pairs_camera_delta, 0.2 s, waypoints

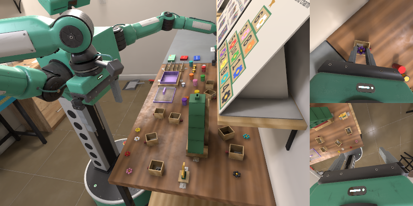R -129 22 502, 14 79 59, -41 59 -69, 110. L 511 -312 1369, 32 92 22, -89 37 -26, 27. Base. Camera 697, -14 -79 -59

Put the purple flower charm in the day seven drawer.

R: position x=+0 y=+1 z=+0 rotation rx=+0.0 ry=+0.0 rz=-0.1 | L: position x=-1 y=+1 z=-1 rotation rx=+0.2 ry=-0.1 rz=-0.2 grip=-27 | base forward=+0 left=+0 turn_left=+0.0
